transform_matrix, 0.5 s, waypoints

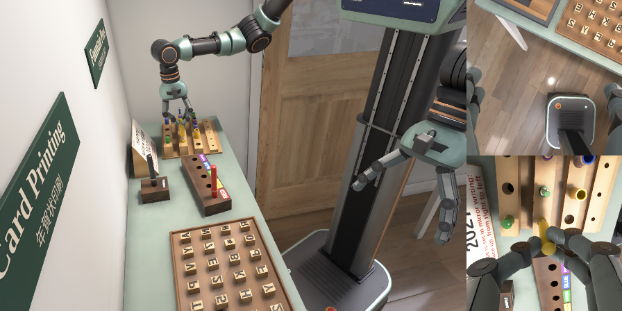R 431 -463 135, -9 3 -100, -94 32 9, 3, tips 0 -10 144, 12 10 146, -12 10 146. L 402 265 268, 37 0 -93, 0 -100 0, 126, tips 0 75 145, 12 -74 147, -12 -74 147. Base. Camera 850 393 625, -50 -66 -56, -80 60 0
right matrix: -0.318 -0.944 -0.089 0.431 -0.948 0.317 0.026 -0.463 0.004 0.092 -0.996 0.135; gripper: 0.003; thumb: 0.000 -0.010 0.144; index: 0.012 0.010 0.146; middle: -0.012 0.010 0.146
left matrix: 0.929 -0.002 0.370 0.402 -0.002 -1.000 -0.002 0.265 0.370 0.001 -0.929 0.268; gripper: 0.126; thumb: 0.000 0.075 0.145; index: 0.012 -0.074 0.147; middle: -0.012 -0.074 0.147
base: 0.000 0.000 0.000

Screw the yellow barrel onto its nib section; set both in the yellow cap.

right matrix: -0.817 -0.575 -0.052 0.429 -0.577 0.814 0.066 -0.465 0.004 0.084 -0.996 0.120; gripper: 0.000; thumb: 0.000 0.007 0.136; index: 0.012 -0.004 0.140; middle: -0.012 -0.004 0.139
left matrix: 0.929 -0.002 0.371 0.402 -0.002 -1.000 -0.003 0.265 0.371 0.002 -0.929 0.268
